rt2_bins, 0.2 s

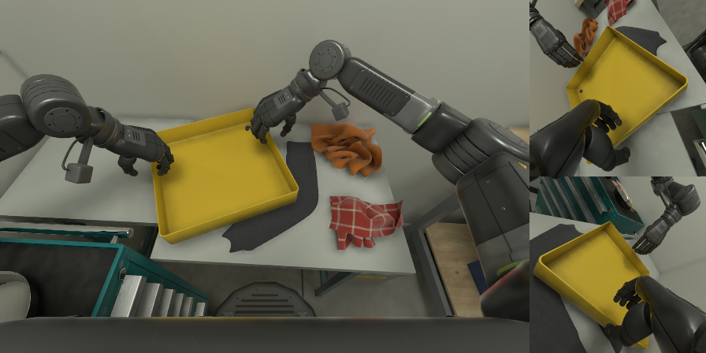R 496 -23 96, 19 7 -98, -35 94 0, 40, tips 15 19 125, 21 74 125, 4 74 125, -12 75 122, -27 77 109. L 380 279 97, 8 36 -93, -34 89 31, 40, tips 15 -19 124, 21 -74 125, 4 -74 125, -12 -75 122, -28 -77 109. Base. Head 0 55. Camera 72 1 532, 56 0 -83, 0 -100 0

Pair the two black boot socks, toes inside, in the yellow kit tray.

0 128 128 126 128 128 128 150 128 128 128 128 128 128 128 128 128 128 128 128 128 128 128 128 128 126 128 128 128 149 128 128 128 128 128 128 128 128 128 128 128 128 128 128 128 128 128 128 128 128
